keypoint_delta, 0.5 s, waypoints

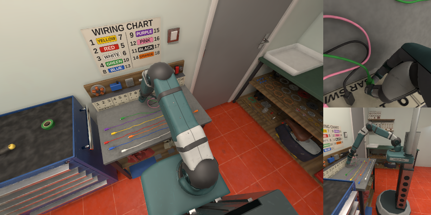R -123 778 705, 19 51 84, -65 70 -27, 0, tips 17 36 124, 16 58 126, 7 45 63. Base. Camera 828, 0 80 60, 100 0 0

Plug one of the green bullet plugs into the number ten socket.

R502502499493499503500493505t500517493i503482493m500500500 B500500500
